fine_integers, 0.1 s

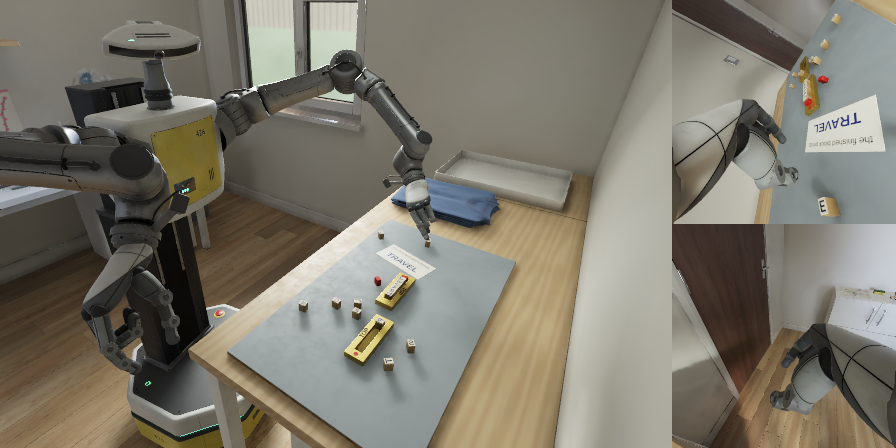R 501 -490 222, 53 -8 -85, -14 -99 0, 26, tips 14 21 134, 17 80 135, 7 47 80, -11 44 71. L 746 217 91, 50 -12 -86, -17 96 -23, 27, tips 14 -21 134, 16 -80 135, 7 -47 80, -11 -44 71. Base. Camera 863 -708 622, -34 80 -50, 91 41 2
50113,-48993,22161,29731,-2082,8544,2609,1378,2118,13369,1657,7980,13493,706,4714,7972,-1071,4380,7127,74581,21687,9097,-3018,26114,-2543,2662,1368,-2077,13408,1610,-8032,13531,657,-4686,7985,-1076,-4354,7123,0,0,0

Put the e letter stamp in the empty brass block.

50136,-48982,22146,29740,-2082,8538,2624,1387,2150,13389,1654,7953,13490,707,4715,7983,-1070,4379,7137,74753,25018,7806,-1475,26063,-945,2653,1340,-2057,13405,1576,-7991,13550,657,-4702,7942,-1058,-4335,7085,-10,4,0
